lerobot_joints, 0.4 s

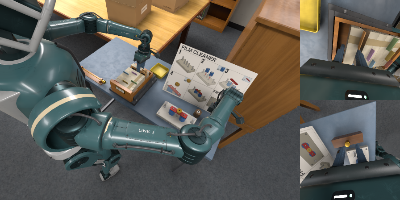R joints 87 51 -100 59 -86 79 83, 548 -442 112, -2 -1 -100, -97 -26 2, 33. L joints 77 16 -87 67 -88 90 -23, 497 58 92, -24 -7 -97, -93 -26 26, 33. Torso joints 469. Base. Camera 74 -459 771, 40 38 -83, 76 -65 7
{"right_j1.pos": 87.1, "right_j2.pos": 51.3, "right_j3.pos": -100.5, "right_j4.pos": 59.3, "right_j5.pos": -85.6, "right_j6.pos": 79.5, "right_j7.pos": 82.8, "right_grip.pos": 30, "left_j1.pos": 76.6, "left_j2.pos": 15.7, "left_j3.pos": -86.7, "left_j4.pos": 66.7, "left_j5.pos": -88.1, "left_j6.pos": 90.3, "left_j7.pos": -23.5, "left_grip.pos": 30, "t1.pos": 469.3, "forward.pos": 0.0, "left.pos": 0.0, "turn_left.pos": 0.0}

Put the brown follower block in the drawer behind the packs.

{"right_j1.pos": 86.7, "right_j2.pos": 49.4, "right_j3.pos": -100.2, "right_j4.pos": 55.8, "right_j5.pos": -85.3, "right_j6.pos": 79.6, "right_j7.pos": 80.3, "right_grip.pos": 38, "left_j1.pos": 80.4, "left_j2.pos": 18.0, "left_j3.pos": -84.8, "left_j4.pos": 71.7, "left_j5.pos": -85.8, "left_j6.pos": 94.1, "left_j7.pos": -20.6, "left_grip.pos": 30, "t1.pos": 469.4, "forward.pos": 0.0, "left.pos": -0.2, "turn_left.pos": 0.0}
